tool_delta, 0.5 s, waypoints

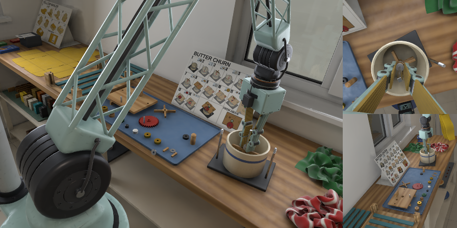R 320 600 790, 0 100 0, 42 0 -91, 22. Base. Camera 716, 3 53 85, 100 -7 0

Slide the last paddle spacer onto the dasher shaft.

R500500500500500500511 B500500500
